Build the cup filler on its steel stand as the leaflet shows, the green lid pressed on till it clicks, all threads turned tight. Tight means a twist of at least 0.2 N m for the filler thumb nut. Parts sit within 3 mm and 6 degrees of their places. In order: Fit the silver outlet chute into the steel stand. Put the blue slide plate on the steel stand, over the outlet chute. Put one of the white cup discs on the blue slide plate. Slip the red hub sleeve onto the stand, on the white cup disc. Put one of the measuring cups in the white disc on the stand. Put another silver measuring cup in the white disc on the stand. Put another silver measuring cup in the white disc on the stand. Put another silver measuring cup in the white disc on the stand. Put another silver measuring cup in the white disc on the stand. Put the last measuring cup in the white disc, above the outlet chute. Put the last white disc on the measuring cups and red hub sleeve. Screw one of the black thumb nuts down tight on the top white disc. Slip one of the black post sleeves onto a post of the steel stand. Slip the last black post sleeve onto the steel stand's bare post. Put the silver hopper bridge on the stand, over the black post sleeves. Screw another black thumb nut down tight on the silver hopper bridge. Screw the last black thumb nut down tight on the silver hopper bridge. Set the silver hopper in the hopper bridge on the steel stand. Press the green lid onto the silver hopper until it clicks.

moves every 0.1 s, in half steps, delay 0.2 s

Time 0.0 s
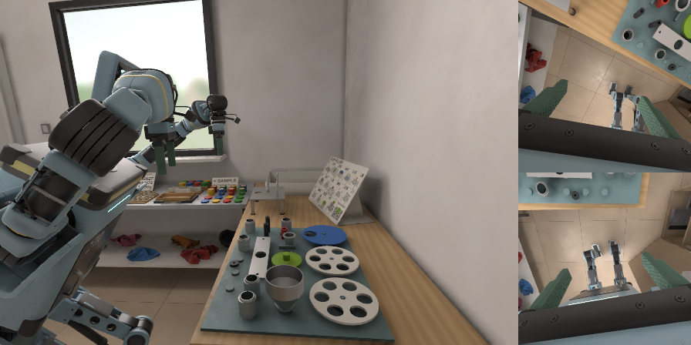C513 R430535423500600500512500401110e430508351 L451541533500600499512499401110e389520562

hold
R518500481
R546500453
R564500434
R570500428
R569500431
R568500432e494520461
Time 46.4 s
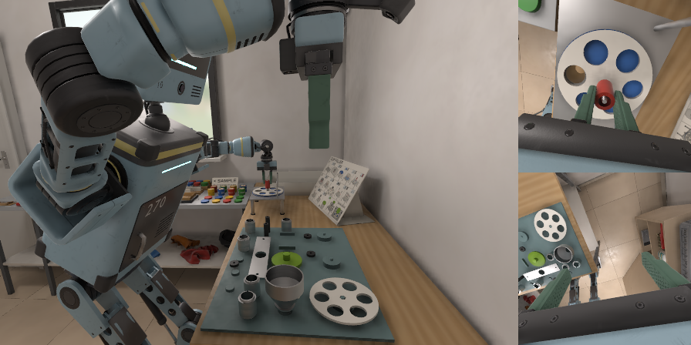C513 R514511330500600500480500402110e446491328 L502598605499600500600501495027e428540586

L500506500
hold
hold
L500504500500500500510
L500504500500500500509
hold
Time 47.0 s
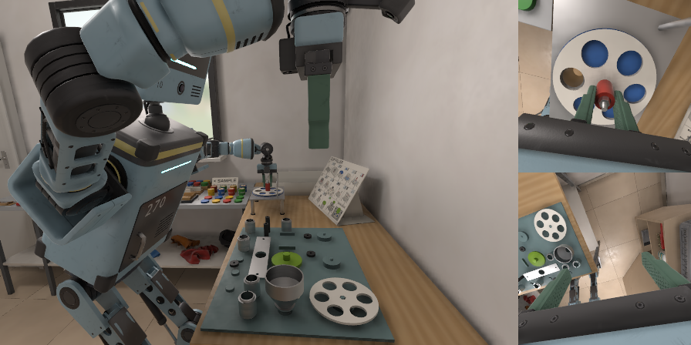C513 R514511330500600500480500402110e446491328 L502601605500600501600500495027e428540586

hold
L500494500
L500478500
L500460500
L500436500e500502500
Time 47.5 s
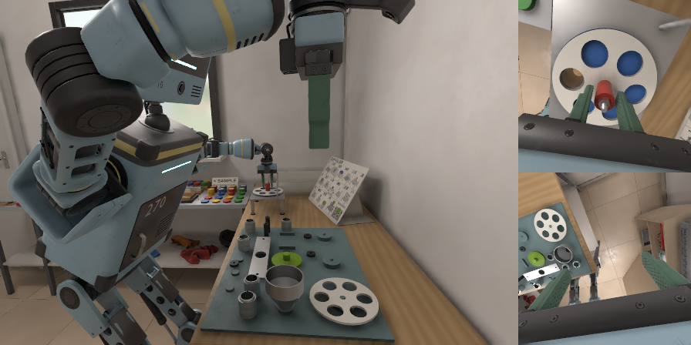C513 R514511330500600500480500402110e446491328 L502601605500600501600501495036e428540586

L498424501e504502499
L498448501
L500482500
hold
hold
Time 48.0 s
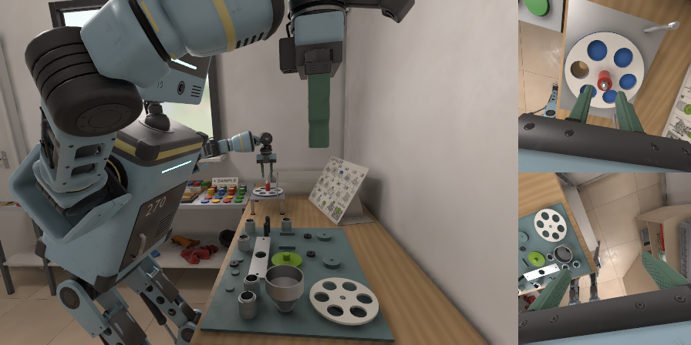C513 R514510330501600500480500402110e445491328 L502586605500600500600500495036e428540586

B499500501
B495503511
B488507528
B482511543
B479512548
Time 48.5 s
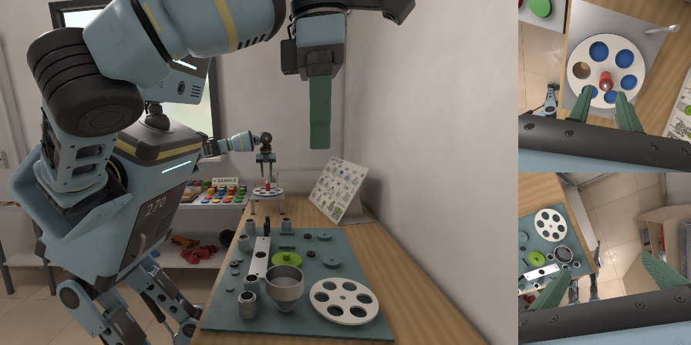C513 R515511332500600500481500402110e446491329 L500586607499600501600501496036e426540587

B482510541
B489506524
hold
hold
hold
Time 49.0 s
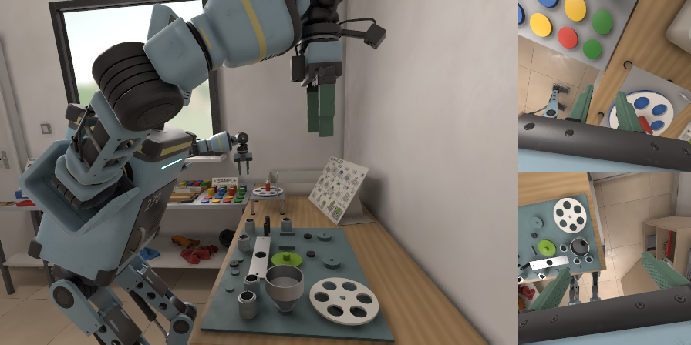C513 R521510358501600499496499400110e454491345 L466586628500600500599500511036e397540597

hold
hold
hold
hold
hold
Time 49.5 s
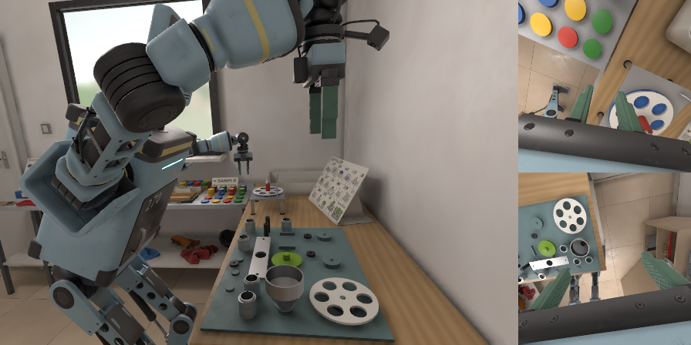C513 R521510357501600500495500400110e454491344 L467586627500600500599500510036e397540597

hold
hold
L502506470
L506514436500500500504
L507518412
L510520398500500500506e489512498
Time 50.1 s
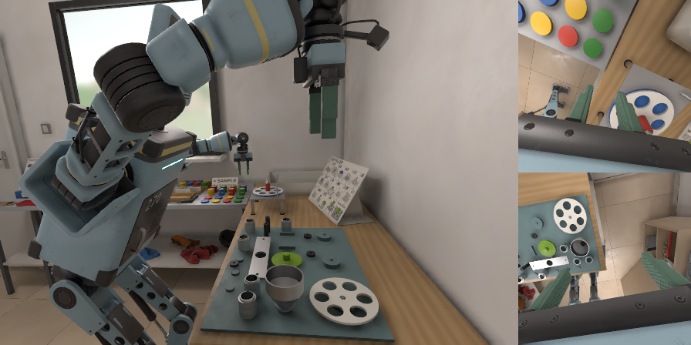C513 R521510357500600500496500400110e454491344 L468587625500600500599500510036e397540597

L509522394
L511522392498500501506
L508524392
L510522391499500498505
L511524392
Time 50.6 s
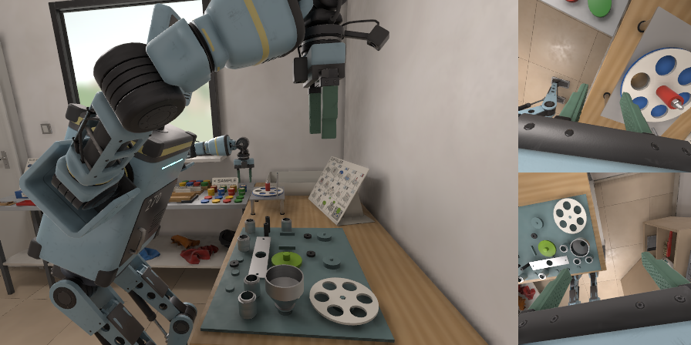C513 R521510357500600500496500400110e454491344 L471592598499600501599501510051e394541596

L509524394498498501505e539492501
L509522394
L511520392
L509522394
L509524394
